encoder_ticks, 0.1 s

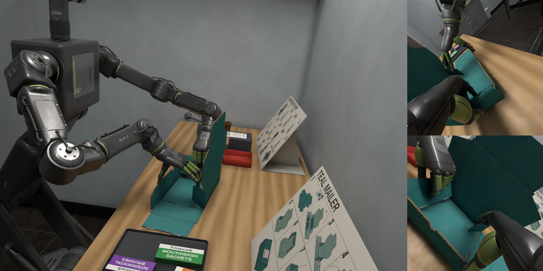R joints 46 39 -70 115 15 -74 67, 477 -102 869, 13 3 -99, 99 11 13, 96, tips 14 -19 120, 21 109 123, 3 113 121, -12 112 118, -28 110 98. L joints 61 26 -69 64 100 -72 -73, 518 88 854, 0 -1 -100, 18 98 -1, 15, tips 15 -29 125, 15 -74 126, 6 -44 74, -10 -41 66, -21 -39 60. Torso joints 457. Base. Camera 634 -1111 1394, -8 94 -32, 99 12 8
2566,2486,1246,3358,2220,1205,2815,96,14,-19,120,21,109,123,3,113,121,-12,112,118,-28,110,98,2747,2345,1261,2781,3183,1234,1216,15,15,-29,125,15,-74,126,6,-44,74,-10,-41,66,-21,-39,60,457,0,0,2048

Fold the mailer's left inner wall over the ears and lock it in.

2568,2485,1246,3347,2235,1210,2809,96,14,-18,120,21,112,120,3,113,122,-12,108,120,-28,111,98,2742,2350,1267,2774,3188,1233,1204,11,15,-32,125,15,-72,126,6,-44,73,-10,-41,66,-21,-39,60,457,0,0,2048
